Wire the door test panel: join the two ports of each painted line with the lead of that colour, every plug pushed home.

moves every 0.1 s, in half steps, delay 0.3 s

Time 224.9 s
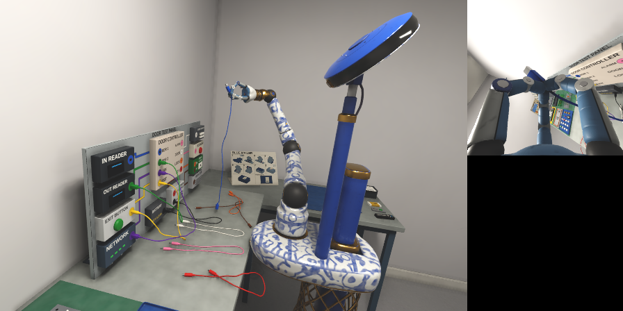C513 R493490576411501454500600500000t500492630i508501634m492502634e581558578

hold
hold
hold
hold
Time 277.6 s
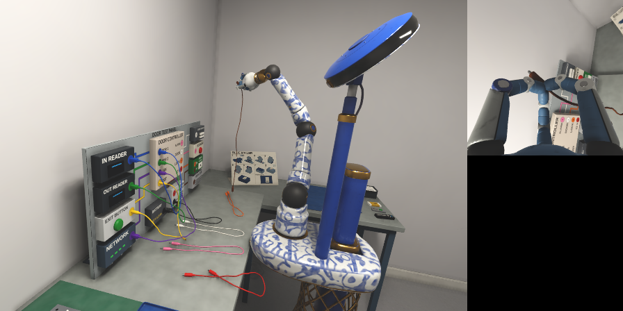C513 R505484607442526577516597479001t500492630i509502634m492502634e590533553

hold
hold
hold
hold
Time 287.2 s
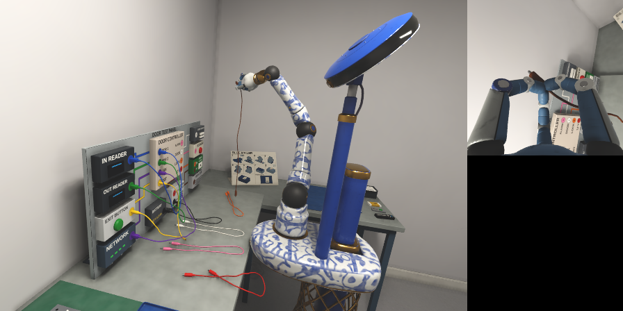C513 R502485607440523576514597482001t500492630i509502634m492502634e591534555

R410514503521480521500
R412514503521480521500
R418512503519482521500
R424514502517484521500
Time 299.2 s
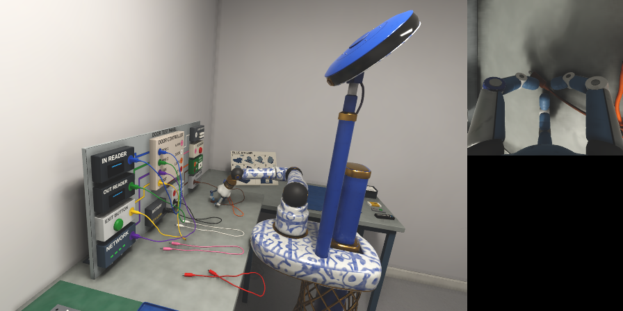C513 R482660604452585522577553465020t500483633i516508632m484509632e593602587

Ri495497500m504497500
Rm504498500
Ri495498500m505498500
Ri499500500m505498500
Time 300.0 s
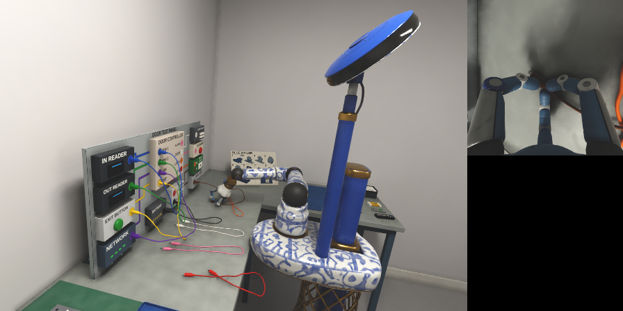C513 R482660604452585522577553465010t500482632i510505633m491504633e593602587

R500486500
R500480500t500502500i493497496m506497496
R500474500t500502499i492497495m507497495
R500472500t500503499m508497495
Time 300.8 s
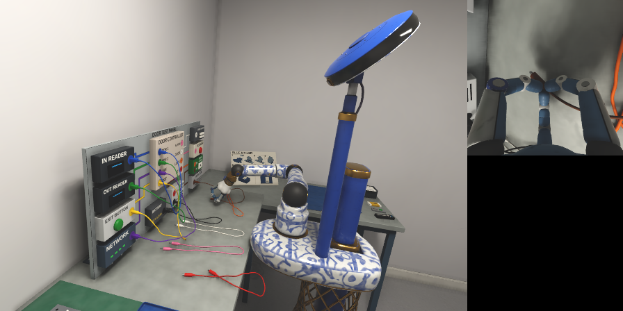C513 R482653604452585522577553465004t500489629i508502633m491503632e593597587

Rt500503499m513496492
Rt500504498i486495490m514495490
R500498500m515495490
R504484500t500505498i485494489m515495489
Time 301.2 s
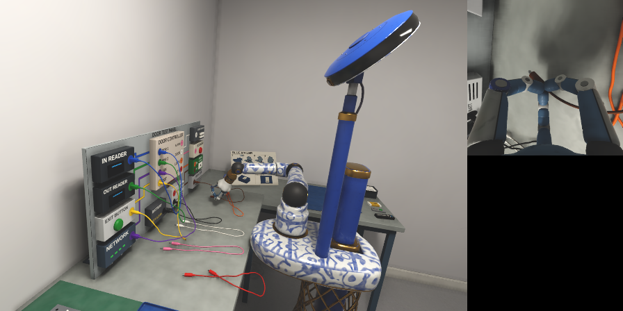C513 R482651604452585522577553465002t500490629i508501633m491501633e593596587

R508464502i484494487m516494488
R507434514500496502500t500506497i483494487m517494487
R498412532500492502500i482493486m518493486e500470498
R481410555500488504500t500507496i481493485
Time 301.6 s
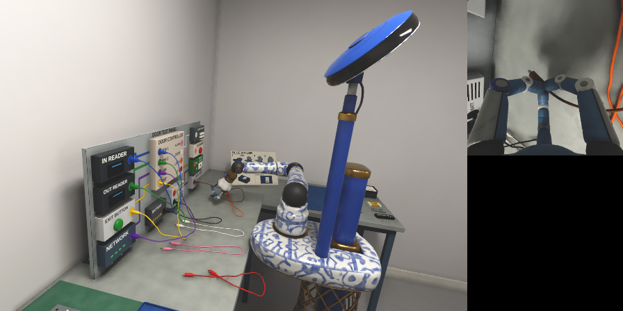C513 R483649604452585522577553465002t500491629i508501633m491501633e593595587

R462420572500484504500m519493485
R446432581500482506500t500508495i480492483m520492483
R436444582502484506500t500509494i479491482m521492482
R432460570502488504500i479491481
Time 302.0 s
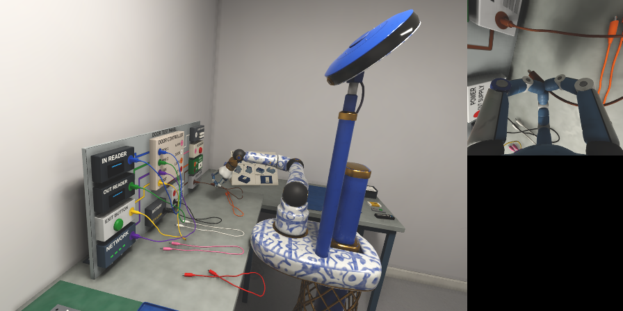C513 R479629615449584518579554472001t500491630i508501634m491501634e590588587

R431474552502490504500t500510494i478491481m522491481e408500503
R446488531t500510493i477490479m523491480e432506500
R465496516t500511493m523490479
R482498507t500510493i478490480m522491480
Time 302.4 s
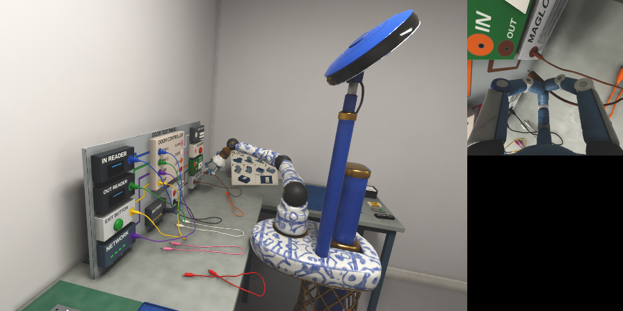C513 R465620629444582512580557481001t500491630i508501634m492501634e571586588

Rt500508495i480492483m520492484
hold
hold
hold
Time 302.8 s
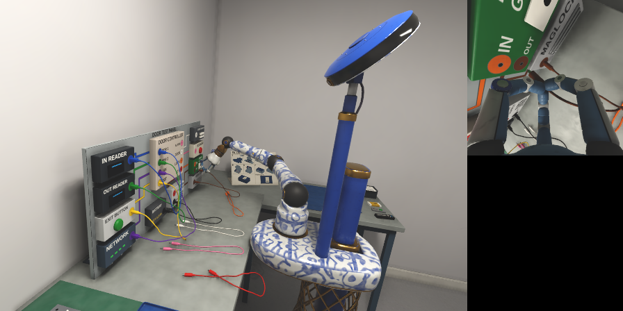C513 R460619632444582512580557482001t500492630i508501634m492501634e565587588

hold
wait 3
R496498502500498500500
R490496505
R486496507500496498500
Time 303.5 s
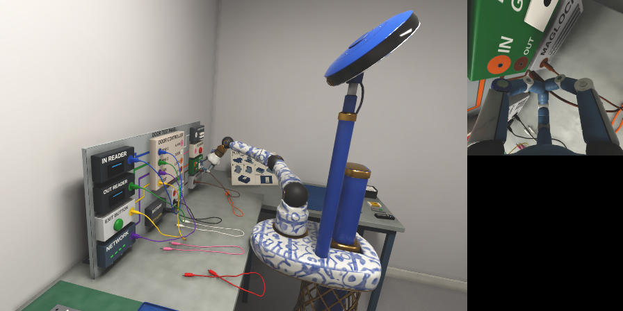C513 R460619632444582513580558482001t500491630i508501634m492501634e565587588

R488496507
R488498503
R492500500502500500500
R492502498
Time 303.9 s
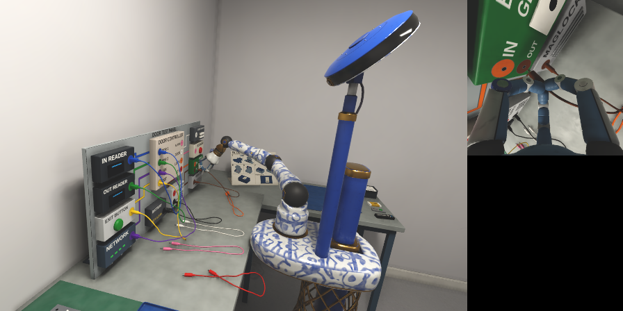C513 R457618633444582511581557483001t500491630i508501634m492501634e561586587

R492504498
R492506498
R492504498
R492500500
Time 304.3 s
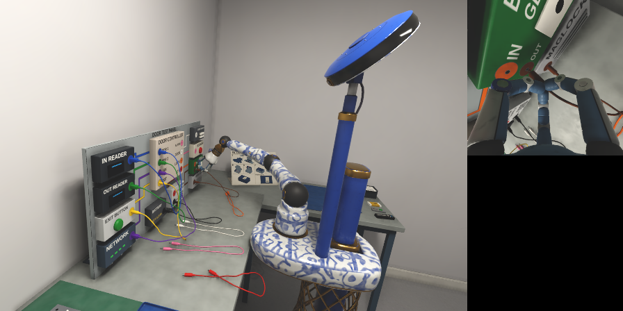C513 R455619633444582512581557484001t500491630i508501634m492501634e559586587

R492496502
R494498502t500509494i479491482m521491482
Rt500510493i477490479m523490479
Rt500512492i475489477m524489477
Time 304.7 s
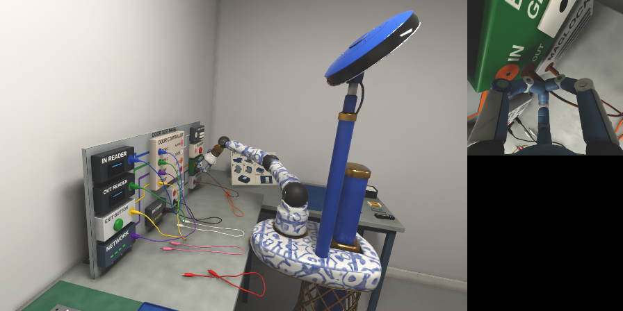C513 R454619633444582512581557484001t500492630i508502634m492502634e558586587

Rt500512491i475488475m525489475
hold
Rt500512491i474488475
R496498500
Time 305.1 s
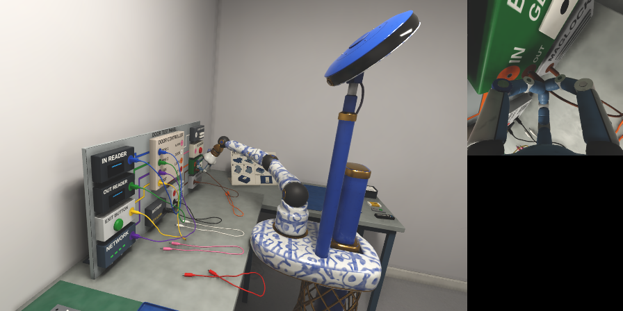C513 R454619633444582512581557484000t500492630i508502635m492502635e558586587

R490496503
R484494503498498500500
R478494503
R476496503500500500500m526487475
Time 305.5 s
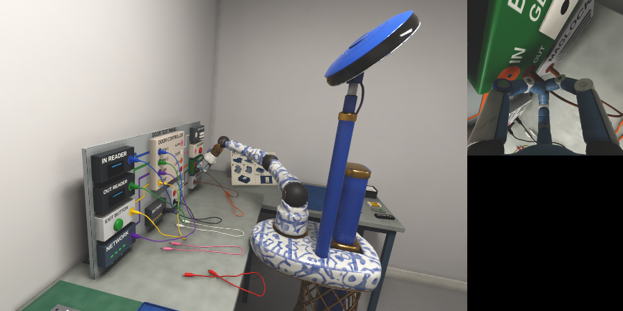C513 R454619633445582512581557484000t500493630i508502635m492502635e557586586

R474498503t500511491
R474500503
R474504501t500511491i474485474
R476506501t500510491
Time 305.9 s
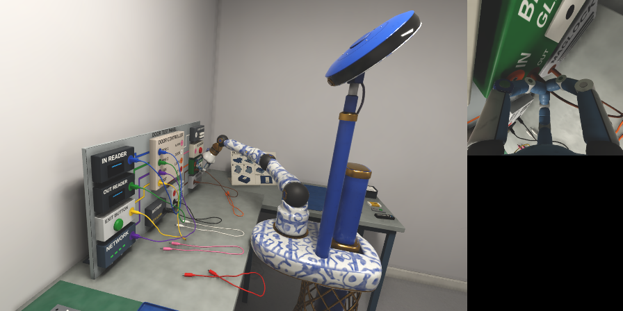C513 R452618634445583511581556483000t500495630i508504635m491504635e553586585

R478504501i473484474
R480504503
Rm527484474
R494504502500500500500
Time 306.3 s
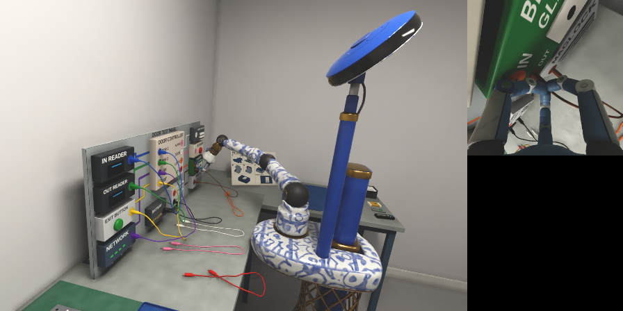C513 R452618634445583511581556483000t500496630i508505635m491505635e552586585

hold
R492502500
hold
Rt500511490
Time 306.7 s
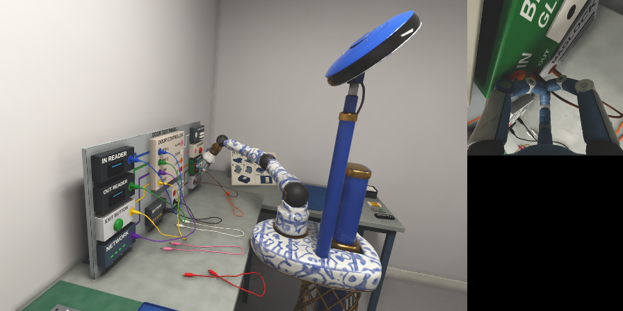C513 R452618634445583511581556484000t500495630i508504635m492504635e553585586

hold
R492500500t500506494i480489481m521489481
R494498500t500495499i494497491m506497491
R498492500t500487502i507504497m494504497
R506484500t500487502i509506497m491506497
R520474495t500487504i510507499m491507499
R534474492t500493502i506504501m494504501
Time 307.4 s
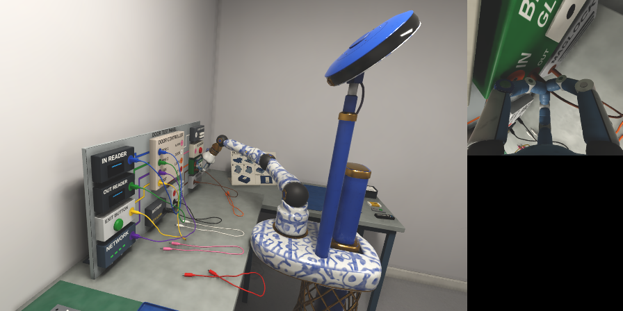C513 R452618634445583511581556483002t500493630i508504634m491504634e554585586

R553472487t500498501i502501501m498501501
R569472484t500501500
R575478484m501499500
R577484482
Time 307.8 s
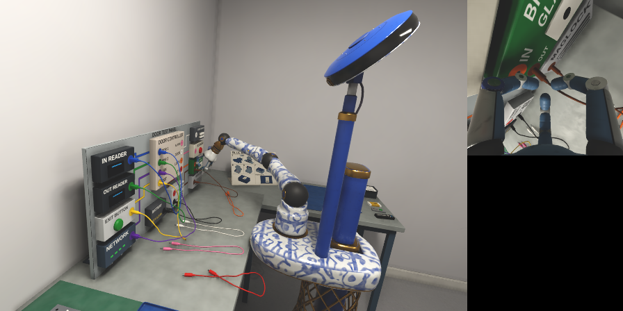C513 R457614633445583511581556484025t500479633i517510632m482510632e562583587

R577488482e580504498
R577490482e574508496
R575494482
R573496484
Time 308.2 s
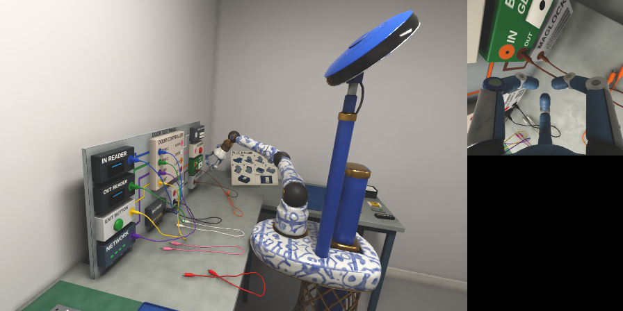C513 R474609629445583512581556484023t500481633i517510633m483510633e580581587

R557498487
R536500492
R516500495
hold
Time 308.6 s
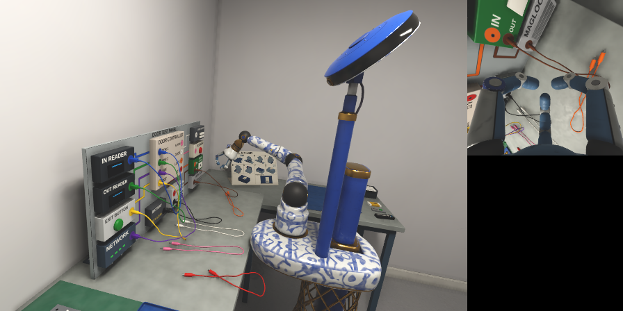C513 R489608625445583512581556484023t500481633i517510633m483510633e594582585

hold
hold
hold
R500500496498506500500e508482494
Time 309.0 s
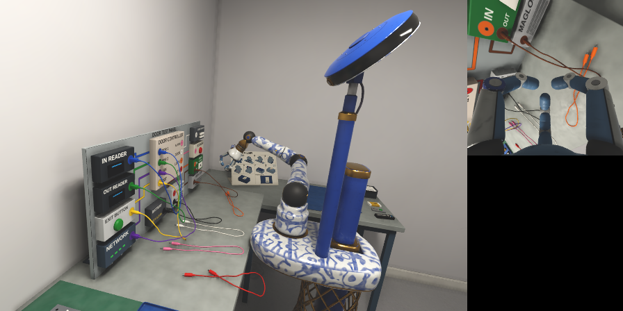C513 R493608624445583511581556484023t500481633i517510633m483510633e596582584

R502502492496516500500e515450483
R507506490496522498500e519432475
R512510493496520498500e517440475
R510508497498512500500e509466485
R504502500498504500500e504488494
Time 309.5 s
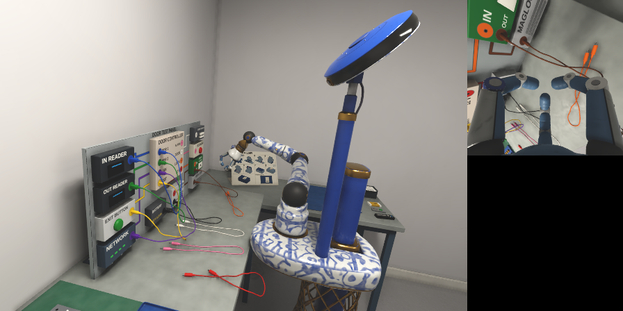C513 R493609623447583514580555477023t500481633i517510633m483510633e599574581

hold
hold
hold
R508484496
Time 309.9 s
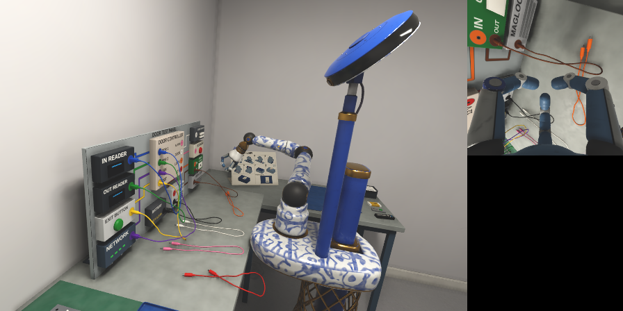C513 R494610623448584516578554469023t500481633i517510633m483510633e600569579

R517470489500496500500
R527468478500480498500
R532474468500462494500
R530484464500448492500
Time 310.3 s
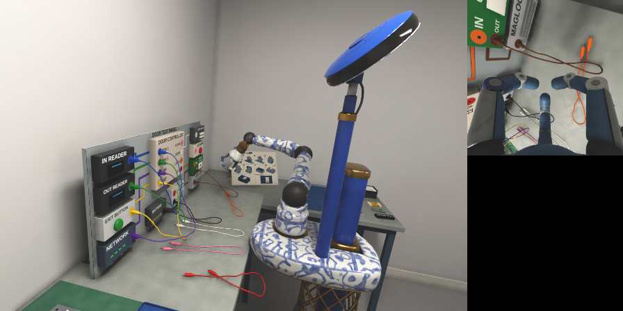C513 R495608622448584516579554470023t500481633i517510633m483510633e601568578

R528496462499440490500
R524506463499438490500
R520510465499438490500
R518512467501438490500
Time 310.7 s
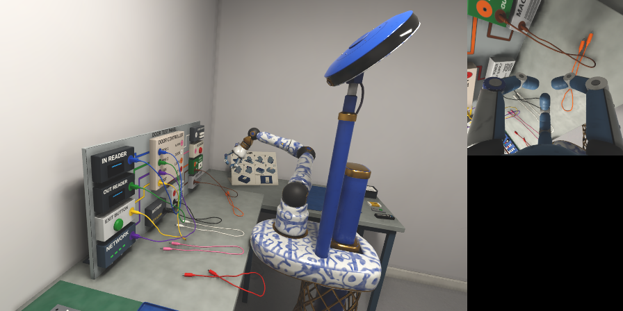C513 R502603615450586501586550495023t500481633i517510633m483510632e603571579

R516516467503438490500
R514518467504438492500
R514518471506438492500
R512518471508438492500e471512512
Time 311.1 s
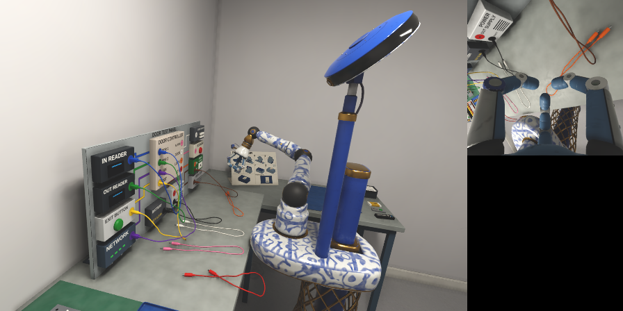C513 R507606607461590481583544535023t500481633i517510633m483509632e599575582

R512518471508440494500e474500507
R513520473508440494500e480484501
R513520473508440496500e484470495
R511520473508440498500e489464491
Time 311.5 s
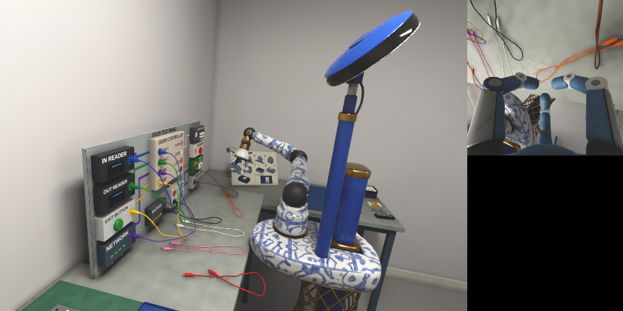C513 R510610600477593471560536571023t500481633i517510633m483509632e593577584

R511520473510440497500e490470493
R511520473510438499500e492474492
R511522475510438499500e496478492
R513522475510440501500
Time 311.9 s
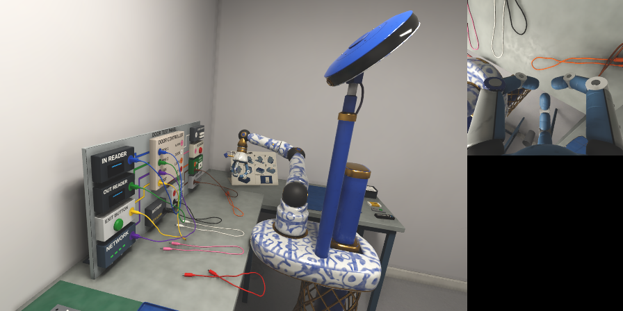C513 R514615595494595471524530593023t500481633i517510633m483509632e591570582

R513524473508440502500
R511524475508440504500
R509524475508440506500e510490493
R511526475508440506500e514486491
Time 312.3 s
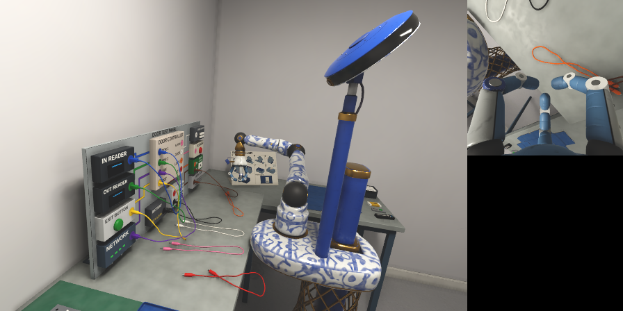C513 R517620589506598479479522595023t500481633i517510633m483509632e591568582

R513528475506440506500e518506499
R511530477506440508500e520524505
R511532477506440508500
R511534477505440510500
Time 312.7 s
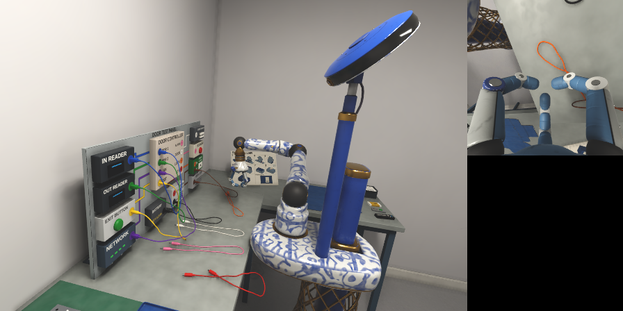C513 R519626584510599489438515577023t500481633i517510633m483509632e593568581

R511538479503440510500
R511542481503440510500
R509542481501442510500e524546503
R507542486500446508500e524546503
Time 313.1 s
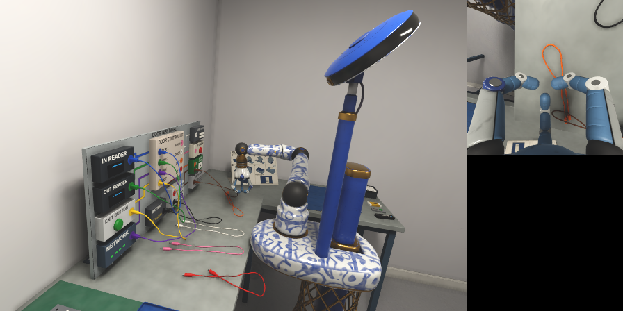C513 R521633580507600497410508542023t500481633i517510633m483509632e599575582

R506540492500454508500e518560505
R504536494500474504500e510554505
R502530496e504536504
R500518498500498500500e500518502
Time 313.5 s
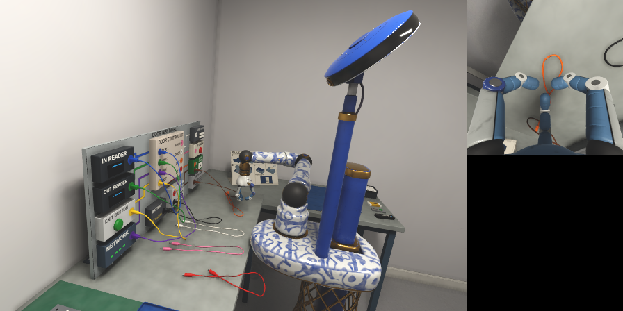C513 R523642576501600500400501501023t500481633i517510633m483509632e604586582

Re500502500
hold
hold
hold
